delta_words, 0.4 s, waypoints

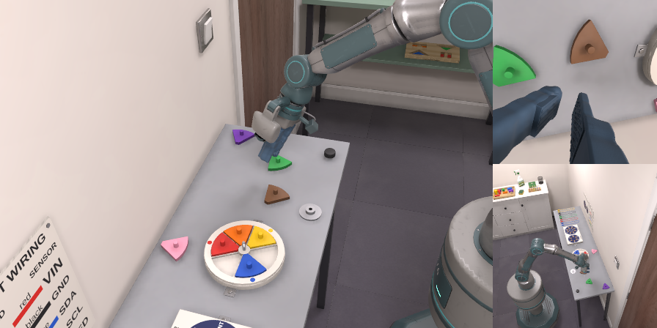R 15 812 973, -38 92 -8, -54 -30 -78, 17. Camera 910, -3 65 76, 100 4 0

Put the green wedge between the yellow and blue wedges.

R right 16 away 48 tipnear 1 cw 28 tipright 1
